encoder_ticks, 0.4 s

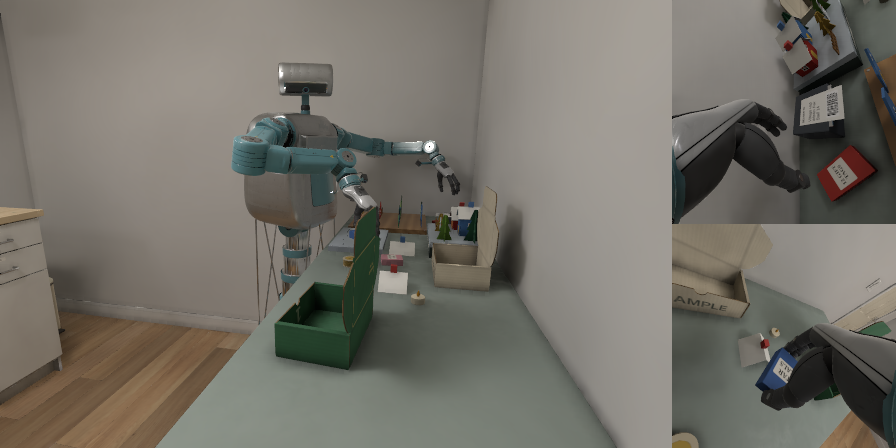R joints 66 71 -75 129 38 -88 93, 431 -342 143, 0 0 -100, 83 -55 0, 67, tips 16 11 124, 20 95 127, 4 90 125. L joints 62 68 -55 77 93 -55 -47, 549 472 172, 16 18 -97, -74 67 0, 76, tips 15 -1 124, 21 -92 125, 4 -92 125. Torso joints 370. Base. Camera 783 -1336 412, -40 89 -23, 91 41 1
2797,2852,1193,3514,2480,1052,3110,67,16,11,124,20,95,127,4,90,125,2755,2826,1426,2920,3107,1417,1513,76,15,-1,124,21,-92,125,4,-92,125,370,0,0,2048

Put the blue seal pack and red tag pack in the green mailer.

2797,2852,1193,3515,2480,1051,3110,52,16,20,124,20,94,128,4,81,124,2662,2807,1440,2824,3176,1489,1374,76,15,-2,124,21,-92,125,4,-92,125,370,0,0,2048
